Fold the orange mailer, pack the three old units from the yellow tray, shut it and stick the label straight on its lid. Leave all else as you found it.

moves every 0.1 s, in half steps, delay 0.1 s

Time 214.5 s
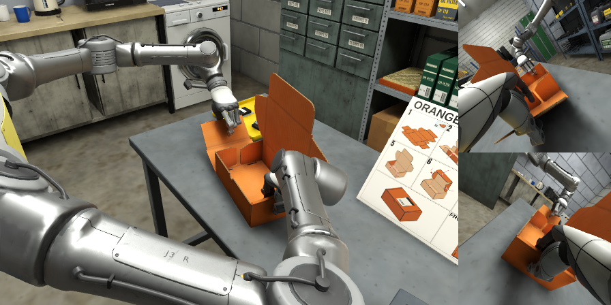C533 R524655425492597521459478589004t517539634i525559634m506558634r489547559e518594312 L495646500512596474462528588025t514481622i518427623m507453580r489457572e399588523

Rt503529487 L504496503510500503500i500504500
Rt503529487 L502498502508500503500i500504500
Rt503529487 Li500505500
Rt503529487 Li500505500
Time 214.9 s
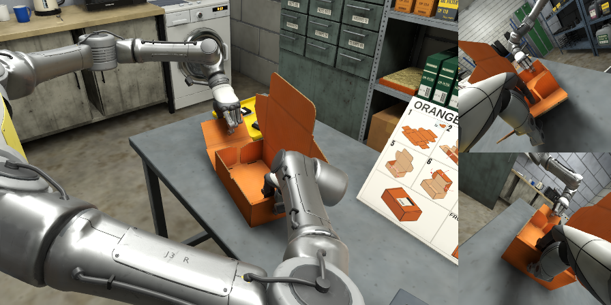C533 R524655425492597521459477589004t517539634i525559634m506558634r489547559e518594312 L496645500509598481461521590023t514481622i518431623m507453580r489457572e400586523

Rt503529487 Li501505500
Rt503529487 Li501505500
Rt503529487 Li500505500
Rt503529487 Li500505500
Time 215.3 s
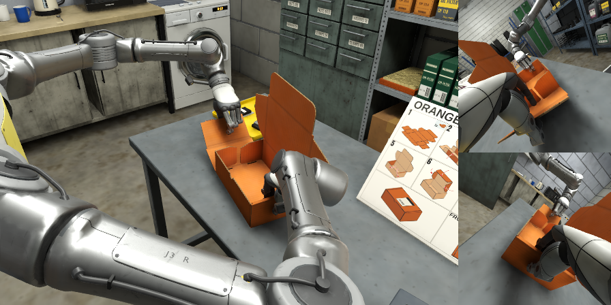C533 R524655425492597521459477589004t517539634i525559634m506558634r489547559e518594312 L496645500509598481461521590020t514482622i519437624m507453580r489457572e400586523

Rt503529487 Li500505500
Rt503529487 Li501505500
Rt503529487 Lt500497500i500501499
Rt503529487 Lt501494500i501502498m500500499r500500498
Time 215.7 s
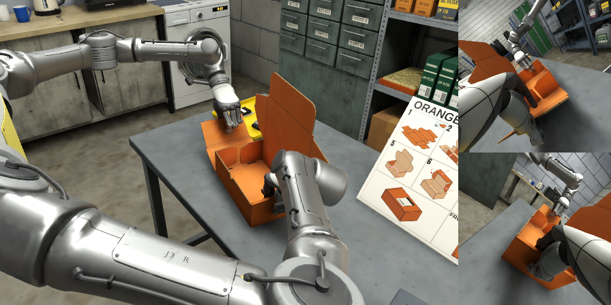C533 R524655425492597521459477589004t517539634i525559634m506558634r489547559e518594312 L496645500509598481461521590017t514481622i520442624m507453580r489457572e400586523

Rt503529487 Lt501492499i501505497m500500496r500500497
Rt503529487 Lt501492498i501505497r500500497
Rt503529487 Lt501492499i501506498m500500496r500500497
Rt503529487 Lt500493499m500500497r500500497
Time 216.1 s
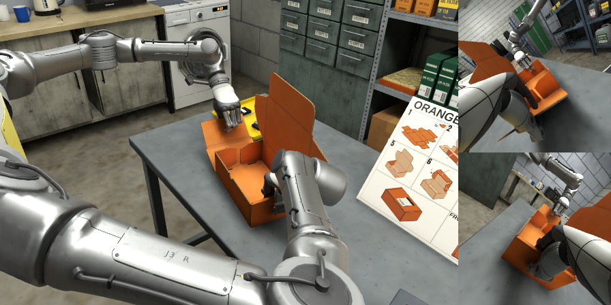C533 R524655425492597521459478589004t517539634i525559634m506558634r489547559e518594312 L496645501509598481461521590009t515475621i521447621m507453577r489457569e400586523

Rt503529487 Lt500494500i500503500m500500497r500500497
Rt503529487 Lt500493499i500505499m500500497r500500497
Rt503529487 Lt500493499m500500497r500499497
Rt503529487 Lt500493499i501505498m500500497r500499497
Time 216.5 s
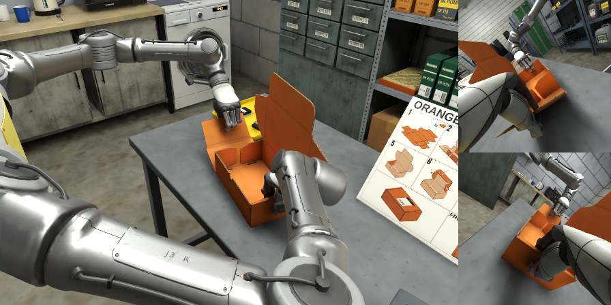C533 R524655425492597521459478589004t517539634i525559634m506558634r489547559e518594312 L496645501509598481461521590002t516470621i521451621m507453573r489457565e400586523

Rt503529487 L500498498502500500500t500493499m500500497r500499497
Rt503529487 L503492492504500501500t500493499m500499498r500499498
Rt503529487 L506482485506500503500t500493498m500499498r500499499
Rt503529487 L509476477507500505500t500493498m500499499r500498499
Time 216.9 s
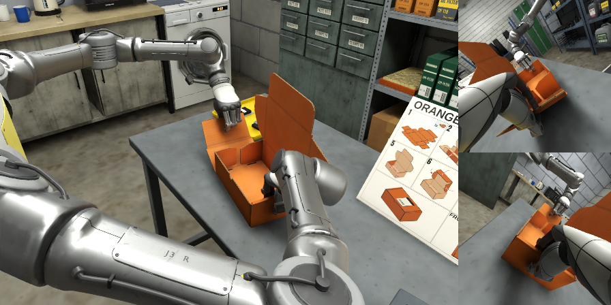C533 R524655425492597521459478589004t517539634i525559634m506558634r489547559e518594312 L496644500509598482461520590001t516469622i521452621m507453569r489455561e400585523

Rt503529487 L512472469507500505500e519468495
Rt503529487 L513472467510500503500t500494499
Rt503529487 L513474465512500504500t500494499
Rt503529487 L515478462511500506500t500495499i500504497
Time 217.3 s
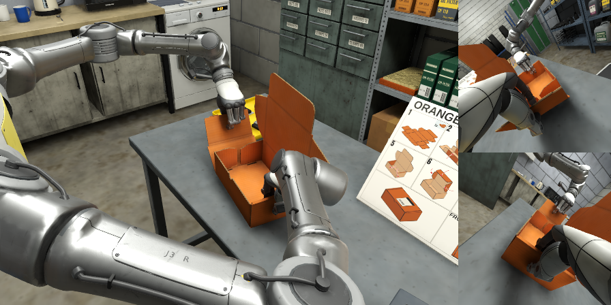C533 R524655425492597521459478589004t517539634i525559634m506558634r489547559e518594312 L499638494506599488460514591000t517468621i522452621m507452568r489453560e403579523

Rt503529487 L518482460509500505500t500495499
Rt503529487 L518486460510500503500t500495499
Rt503529487 L516490460508500503500t500495499m500499500
Rt503529487 L518492458508500503500t500495499e535482483
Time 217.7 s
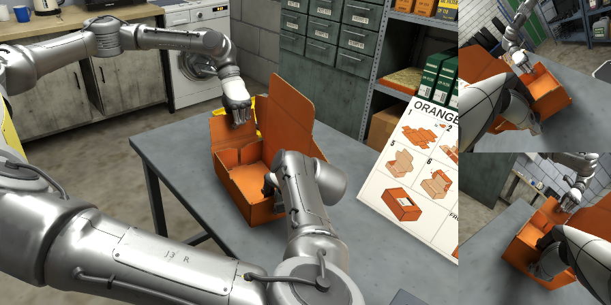C533 R524655425492597521459478589004t517539634i525559634m506558634r489547559e518594312 L503634485502600497460504592000t517468622i521452621m507452568r489453560e409574520

Rt503529487 L516496460506500503500t500494499e535484483
Rt503529487 L515498466t500494499e526488483
Rt503529487 L509500477t500494498e520496489
Rt503529487 L504498488t500493498e511498493
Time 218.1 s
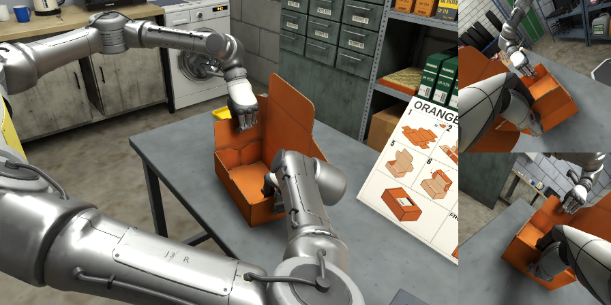C533 R524655425492597521459478588004t517539634i525559634m506558634r489547559e519595312 L506633478500600500460500592000t517468622i521453620m507451568r489453561e414571518

Rt503529487 Lt501492498i500501500e506504497
Rt503529487 Lt501491498
Rt503529487 Lt501491498
Rt503529487 L500502500t501494499
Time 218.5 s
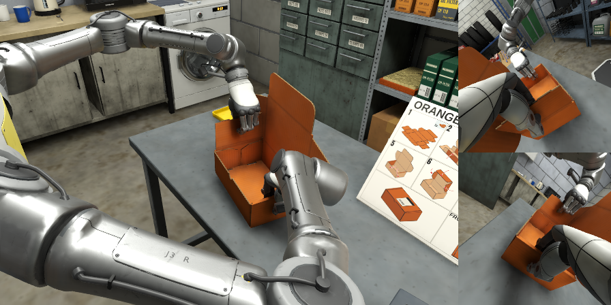C533 R524655425492597521459478589004t517539634i525559634m506558634r489547559e518594312 L506633476500600500461500592001t516470622i521454619m507451568r489453561e414571517

Rt503529487 Lt500499500
Rt503529487 L500500500t500501500i500499500
R492524501t503529487 L500498500
R492524503497504506500t503529487 L500494502t500500499
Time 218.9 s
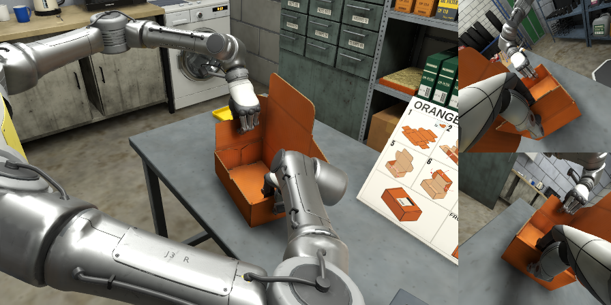C533 R524655425492597521459478589004t517539634i525559634m506558634r489547559e518594312 L506633476500600500460500592004t516473623i521454619m507451568r489453560e414571517

Rt503529487 L497486504i500498501
R492524503t503529487 L497474506t499502499i499496501r500500501
Rt503530487 L495460507t499507500i498488503m500502503r500501504
R492524501t503530487 L495452509t498511501i498482502m500502507r500501505
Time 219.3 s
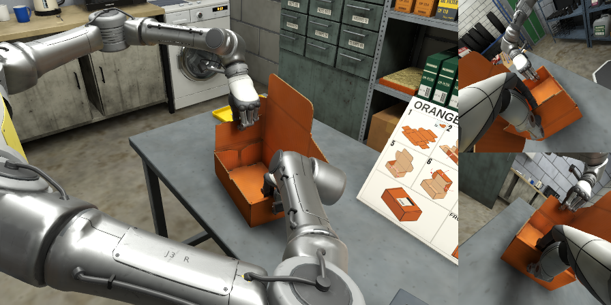C533 R524655426492598521460478589004t517538634i524558634m506558634r489547559e519594312 L506627476500600500460500592010t515476622i521448621m507452569r489453562e413569518

R492524501t503530487 L492450511496500497500t497515505i497481502m500501504r500501506
R492524501499502506500t503530487 L490458515491500495500t496520508i497479502m500500507r500501505
Rt503530487 L483476522481498491500t498508505i498485501m500500506r500502504e474504515
Rt503530487 L478492527473496488500t500499501r500502503
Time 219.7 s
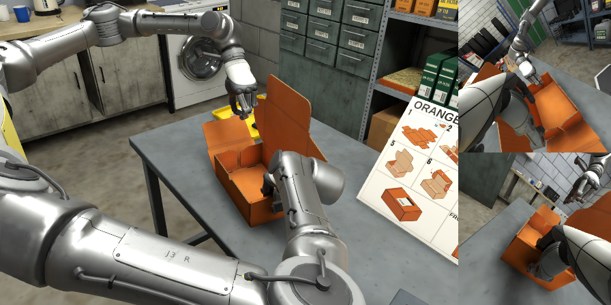C533 R524655426493597521460478589004t517538634i524558634m506558634r489547560e519594312 L504618479504600493460508591042t511495629i517422624m507453578r489455569e409567520

Rt503530487 L474500531467496487500t501494499m500500502r500501502
Rt503530487 L476504529469498488500t501496499
Rt503530487 L481506522475498489500t501495498r500500501
Rt503530487 L486504514483498492500t501495497
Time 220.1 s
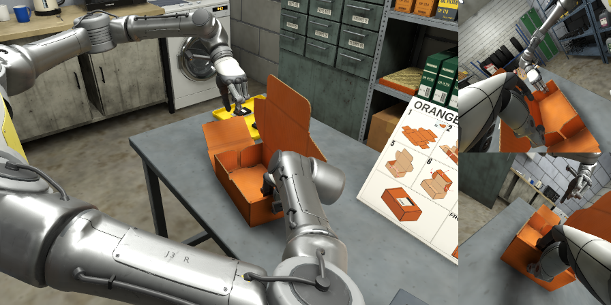C533 R524655426493597521460478589004t517538634i524558634m506558634r489547560e519594312 L500618484514595473460531586035t513488628i517420623m507453580r489456571e399575525

Rt503530487 Lt501496497
Rt503530487 Lt501497497
Rt503530487 Lt501497497
Rt503530487 Lt501497497
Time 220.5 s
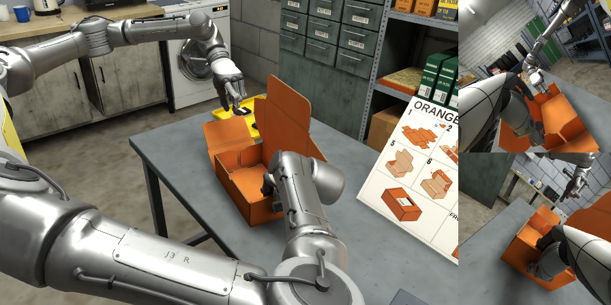C533 R524655426493597521460478589004t517538634i524558634m506558634r489547560e519595312 L499618484516594469460534585031t514484624i517420623m507453580r489456571e397576525

Rt503530487 Lt500498499i500499501m500500501
Rt503530487 Lt499502504i500494506m499500508
Rt503530487 Lt497511510i502483511m498494527
Rt503530487 Lt495522510i503475509m498467547
Rt503530487 Lt496524505i508479504m503442543
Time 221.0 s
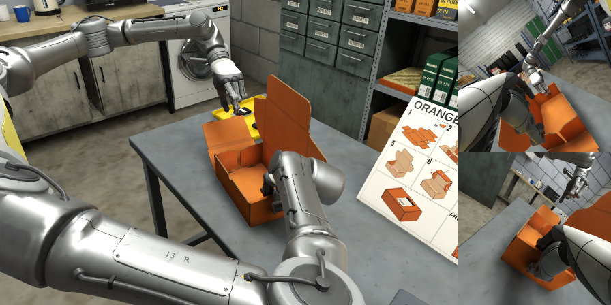C533 R524655426493597521460478589004t517538634i524558634m506558634r489547560e519595312 L499618484515594469460534585056t511494633i521396634m506448611r489456571e397576525

Rt503530487 Li504492501m502442525
Rt503530487 Lm500466505
Rt503530487 Li501499500m500487500
Rt503530487 Lt500501500
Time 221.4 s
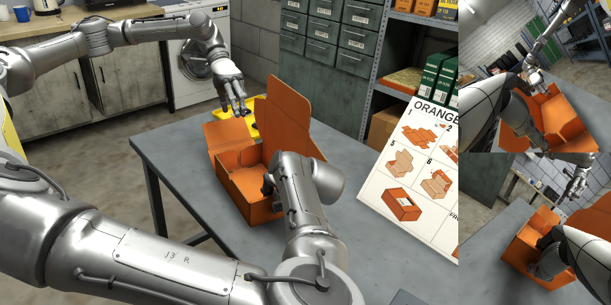C533 R524655426493597521460478589004t517538634i524558634m506558634r489547560e519595312 L499618484515594469460534585104t509509633i525388635m507390635r489456571e397576525

Rt503530487 L497502506t501495501i501503501m500503500
Rt503530487 L491506519498498500500t501491501i501507501m500508500
Rt503530487 L481512536496494499500t502489500i500509500m500511500
Rt503530487 L470518556492490497500t502490500i500509499m500511500e464512511
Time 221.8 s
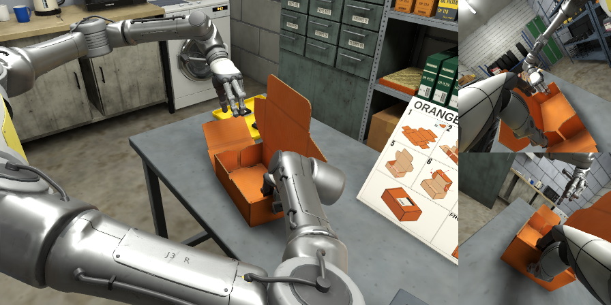C533 R524655426493597521460478589004t517538634i524558634m506558634r489547560e519595312 L497619488516594469458535584089t510501634i526396636m507396635r489456571e395578526

Rt503530487 L462520573491488495500t502490500i500509499m500511500e456516512
Rt503530487 L457524581491488495500t502490500i500510500m500510500e452518512
Rt503530487 L456526583493488495500t502490500i500510500m500510500e452516510
Rt503530487 L459526581493488495500t502490500i500510500m500510500e461520507
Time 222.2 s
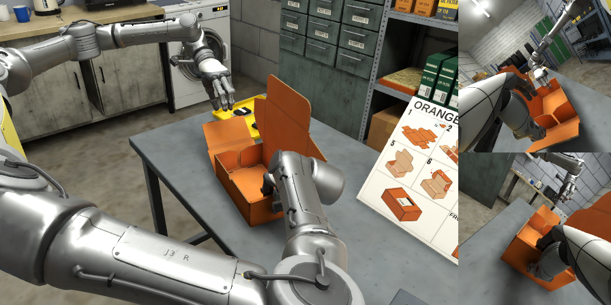C533 R524655426493597521460478589004t517538634i524558634m506558634r489547560e518594312 L490623502522591465453541578066t512489634i525407635m507408635r489456571e386580528

Rt503530487 L464522574493488495500t501491500i500510500m500505500e469520504
Rt503530487 L472516555494490497500t500498500i500505500m500505500e477512503
Rt503530487 L481512536496494499500t500498500i500504500m500504500e490508501
Rt503530487 L492506517498498500500t500499500i500501500m500502500e500504500
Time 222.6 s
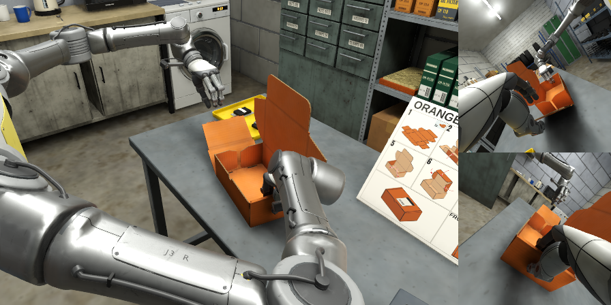C533 R524655426493597521460478589004t517538634i524558634m506558634r489547560e518594312 L483627515528589463448546572048t513481634i525417635m507417636r489456571e378583530

Rt503530487 L497502506t500501500m500501500
Rt503530487 Lt500499500i500501500m500501500
Rt503530487 Lt500496500i500502500m500503500
Rt503530487 L500506502498500500500t500498500i500501500m500501500
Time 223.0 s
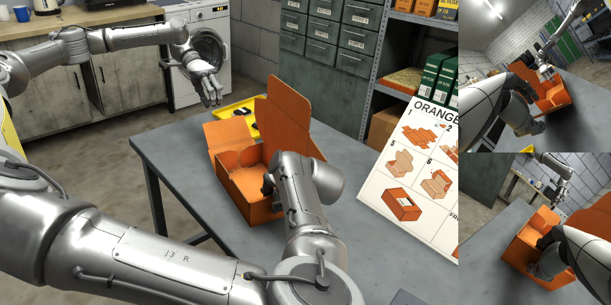C533 R524655426493597521460478589004t517538634i524558634m506558634r489547560e519594312 L483627516528588462448547572044t514480634i525419635m507420635r489456571e377584530

Rt503530487 L499522506495500495500e503534494
Rt503530487 L499542510487500490500e507560491
Rt503530487 L496562514482498487500e506588483
Rt503530487 L496574516478498485500e515598476
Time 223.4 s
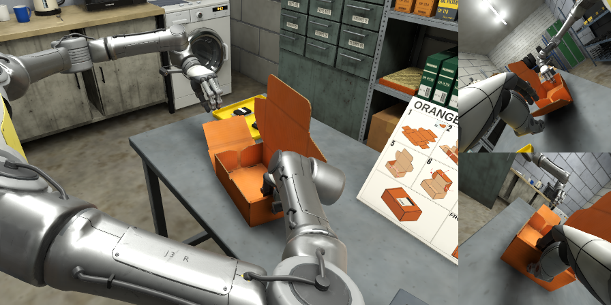C533 R524655426493597521460478589004t517538634i524558634m506558634r489547560e519594312 L483633517532584457451554568043t514479634i525419635m507420636r489456571e377590529

Rt503530487 L496580514476500483500e526594469
Rt503530487 L501572506480500485500e533578468
Rt503530487 L510552489485504490500e534550472
Rt503530487 L516530474493506495500
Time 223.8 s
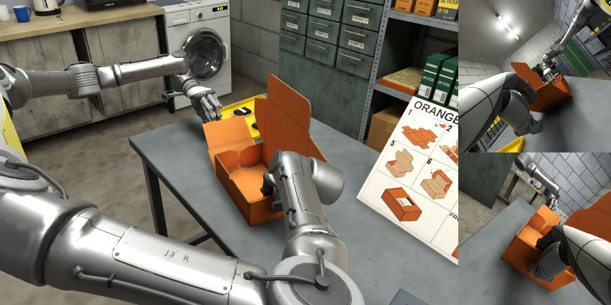C533 R524655426493597521460478589004t517538634i524558634m506558634r489547560e519594312 L483647518541572444457569558043t514479634i525419635m507420636r489456571e381610523

Rt503530487 L519506464498510498500
Rt503530487 L520486460500510500500
Rt503530487 L520474460500510500500
Rt503530487 L519468462500510500500
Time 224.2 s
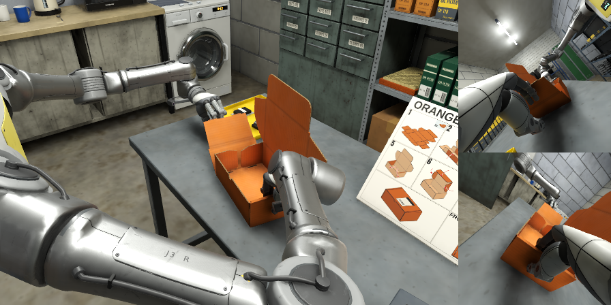C533 R524655426493597521460478589004t517538634i525558634m506558634r489547560e519594312 L488646509537570440463571560043t514479634i525419635m507420636r489456571e387613520

Rt503530487 L519468462500512500500
Rt503530487 L520472460500512500500e529484498
Rt503530487 L522472459500512500500
Rt503530487 L522476459500510500500
